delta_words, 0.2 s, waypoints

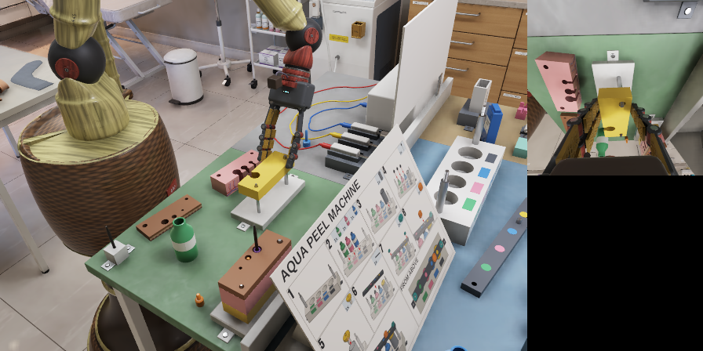R -9 585 857, -27 86 -43, 84 -1 -55, 55. Base. Camera 1569, -4 60 80, 100 7 0

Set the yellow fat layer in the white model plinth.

R down 5 away 1 tipaway 0 close 10 B500500500
